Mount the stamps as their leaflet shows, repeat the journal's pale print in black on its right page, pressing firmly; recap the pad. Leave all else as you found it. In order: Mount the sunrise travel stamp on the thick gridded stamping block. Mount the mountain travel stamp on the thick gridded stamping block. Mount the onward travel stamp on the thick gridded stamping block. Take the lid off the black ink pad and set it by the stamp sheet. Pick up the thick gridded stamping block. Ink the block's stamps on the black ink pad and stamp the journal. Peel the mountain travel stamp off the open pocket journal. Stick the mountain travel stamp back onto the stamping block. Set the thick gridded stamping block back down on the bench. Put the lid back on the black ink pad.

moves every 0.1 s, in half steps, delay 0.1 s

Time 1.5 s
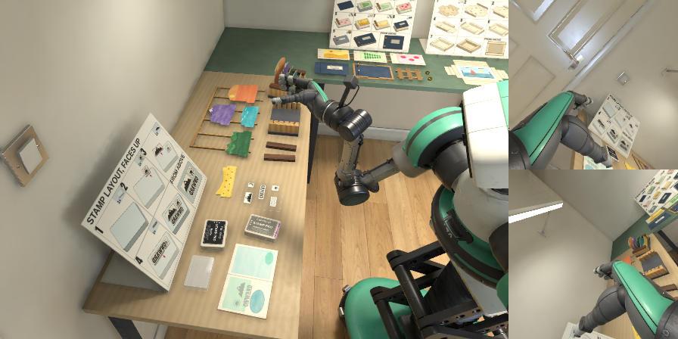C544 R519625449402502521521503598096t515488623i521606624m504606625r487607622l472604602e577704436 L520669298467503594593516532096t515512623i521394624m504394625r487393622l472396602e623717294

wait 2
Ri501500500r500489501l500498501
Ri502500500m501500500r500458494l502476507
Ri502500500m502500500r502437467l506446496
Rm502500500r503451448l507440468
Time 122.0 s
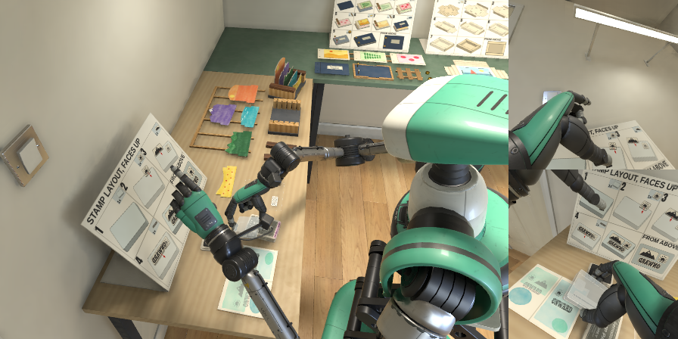C544 R497698394505589455401510509056t515512624i524583625m506583625r490543556l478542551e578691462 L463654389450525583539592495072t515512623i515394623m507456574r490460566l479461559e544702290

R490494540460502492500t502538490i498481497m499481495 L523528511
R490500535460502492500 L527532513
R491500533460500492500 L529534514
R489500532460500492500 L528534516
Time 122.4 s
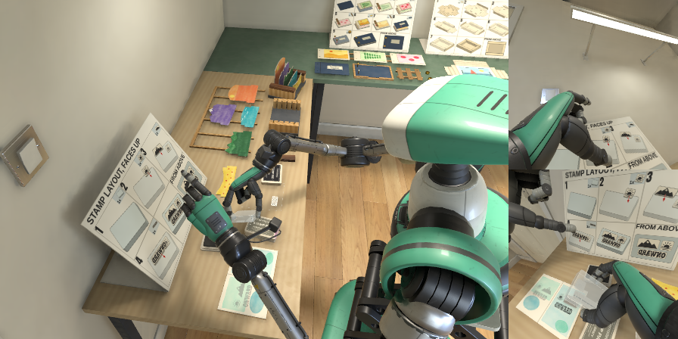C544 R496697401510572432402519506056t514512624i523583625m506583625r490543556l478542551e584694465 L468660392450525583539592496072t515512623i515394623m507456574r490460566l479461559e550706293

R487500536460500492500 L526532515
R485498537460500490500 L526534515
R484492539463500489500 L527534513
R482486538463500489500 L529534514
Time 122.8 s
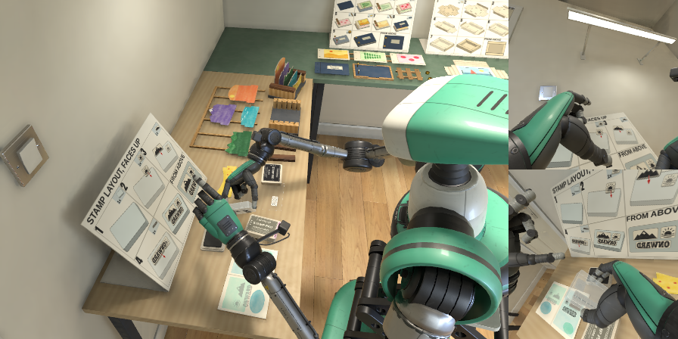C544 R493696408514550414404527499056t514512624i523583625m506583625r490543556l478542551e587698464 L474667395450525583539592496072t515512623i515394623m507456574r490460566l479461559e556711295

R479480534461500488500 L527532513
R476478526460498490500 L526532515
R476476517460496490500 L524530514
R476476508462494491500 L522526510
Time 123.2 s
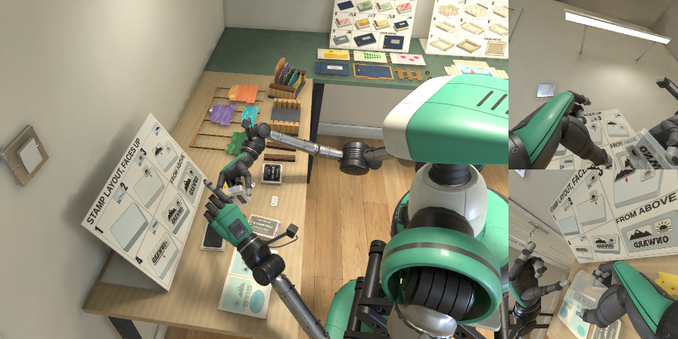C544 R488691414518524405406533490056t514512624i523583625m506583625r490543556l478542551e584697461 L479674398450525583539592496072t515512623i515394623m507456574r490460566l479461559e563715298

R473474500462492491500e464478483 L518522509
R469474492463492489500e462472486 L514516507
R468472484468494489500e462472482 L513514506
R479480474477496491500 L509512504
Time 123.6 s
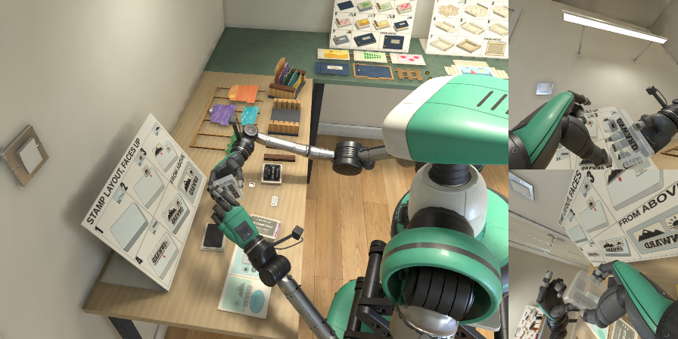C544 R483685414525496403410536476056t514512624i523583625m506583625r490543556l478542551e577693458 L483678399450525583539592496072t515512623i515394623m507456574r490460566l479461559e568717300

R493486468489498495500 L507508503
R501494479 L505506503
R502496492
hold
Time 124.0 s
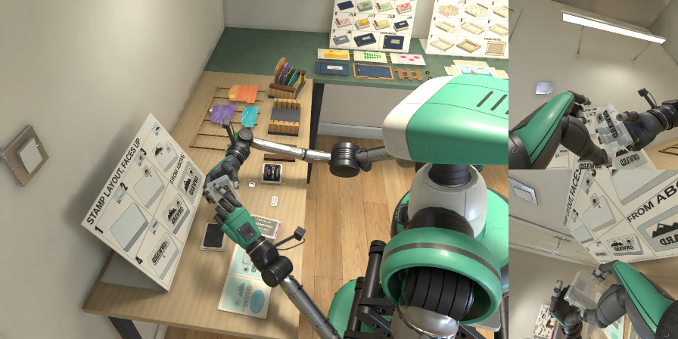C544 R481682409526488404411537472056t514512624i523583625m506583625r490543556l478542551e574692454 L484679400450525583539592496072t515512623i515394623m507456574r490460566l479461559e570717300

hold
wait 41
Rt505538490
hold
hold
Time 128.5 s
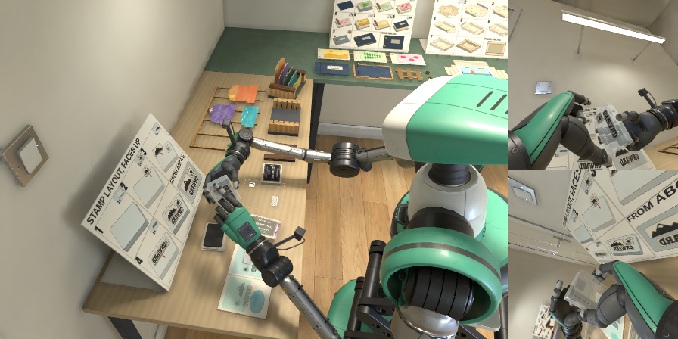C544 R481682409526489404411537472056t514512624i523583625m506583625r490543556l478542551e574692454 L484680400451525583539592496072t515512623i515394623m507456574r490460566l479461559e570717300

hold
hold
hold
hold
hold
hold
hold
Rt503538490m500481495
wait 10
Rt502538490
hold
hold
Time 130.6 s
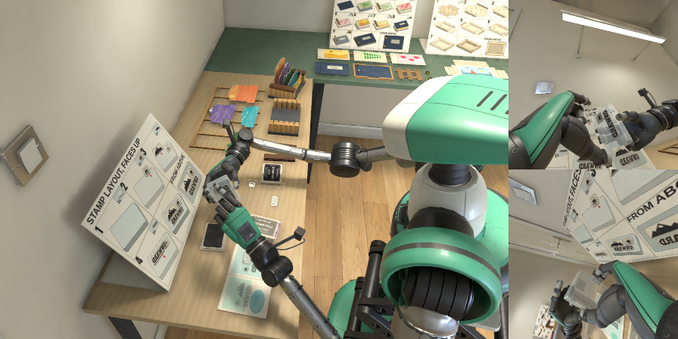C544 R481682409526489404411537472056t514512624i523583625m506583625r490543556l478542551e574692454 L484680400451525583539592496072t515512623i515394623m507456574r490460566l479461559e570717300

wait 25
Rt505538490
hold
hold
hold
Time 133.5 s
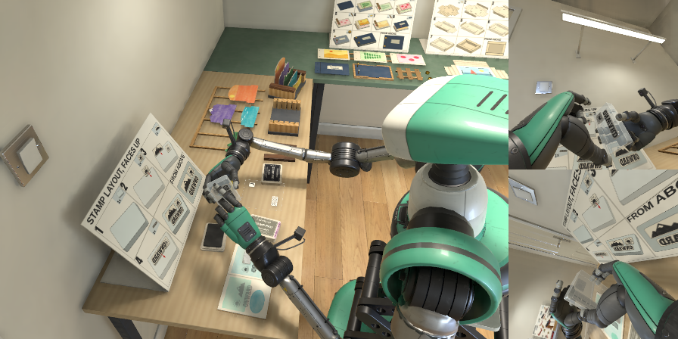C544 R481682409526489404411537472056t515512624i523583625m506583625r490543556l478542551e574692454 L484680400451525583539592496072t515512623i515394623m507456574r490460566l479461559e570717300

hold
hold
hold
hold
hold
hold
hold
hold
hold
Rt503538490
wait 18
Rt502538490
hold
hold
hold
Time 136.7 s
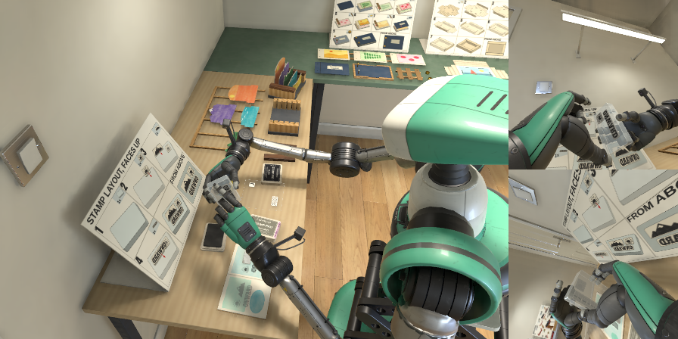C544 R481682409526489404411537472056t513512624i523583625m506583625r490543556l478542551e574692454 L484680400451525583539592496072t515512623i515394623m507456574r490460566l479461559e570717300

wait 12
Rt505538490
hold
hold
hold
hold
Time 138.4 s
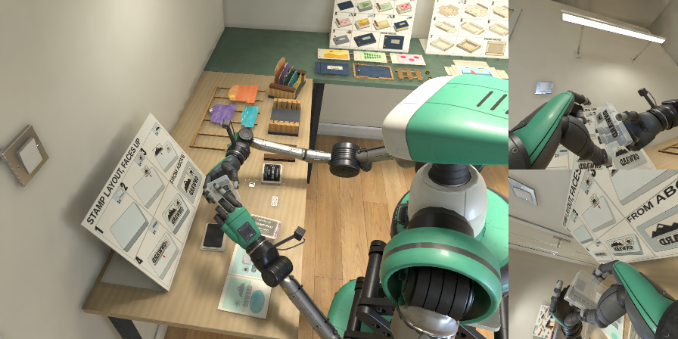C544 R481682409526489404411537472056t514512624i523583625m506583625r490543556l478542551e574692454 L484680400451525583539592496072t515512623i515394623m507456574r490460566l479461559e570717300

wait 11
R497500516 L507508495495496497500t500494502i499507502
R494502535502500501500 L515518492490490493500t500487502i500513502
R496500549513500504500 L521528488485484486500t500485500i500516498
R502500552523500507500 L521532488482480482500t500488496i500512494
R507498550531500510500 L517530488478478481500t500491491i500511487
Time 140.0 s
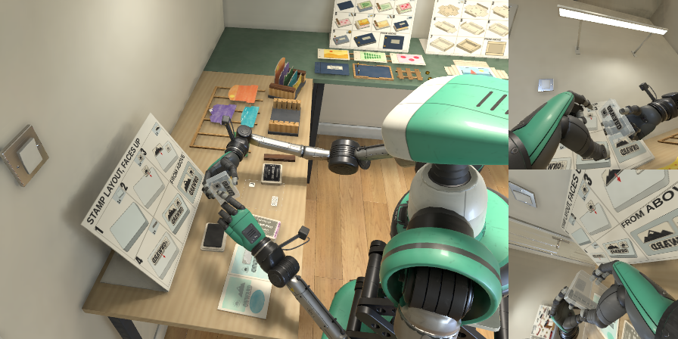C544 R480683414526492404411537473056t514512624i523583625m506583625r490543556l478542551e573689456 L486683399447532578544590493053t515500625i515408625m507456574r490460566l479461559e576718302

R510500545535500510500 L511528490476478480500t501489484i501511485e543510540
R511498543537500511500 L507524495475478477500t501490486i501511489e521508535
R511500543535498510500 L504522495476480475500t501489491i501510495e501506529
R509498542535498510500 L505518498476482475500t499497498i500500499e483504521
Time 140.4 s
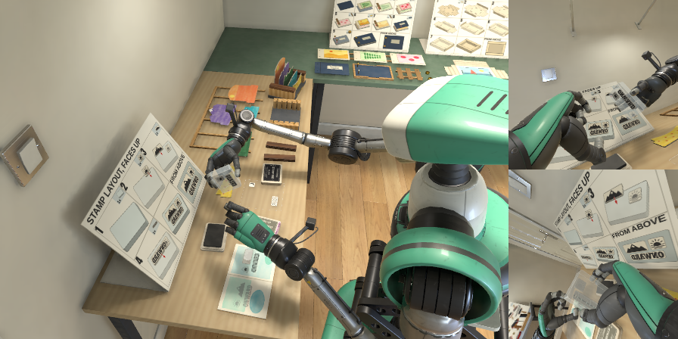C544 R481684423526513404409536480056t514512624i523583625m506583625r490543556l478542551e574685463 L488689396442549565556582487033t516487612i516422610m507456574r490460566l479461559e585721309

R510498540535500510500 L508518497475484475500t500493498i501505498m500500498r500500498l500500499e467502513
R510498540537500511500 L511520496475488473500t500497499i500502500m499500500r500499500l500500501e455500505
R512500539537498511500 L512522494476490471500t501497500m500500501r500500501l500500501e447498504
R511498538535498510500 L510522489476490471500r500500501e450498512
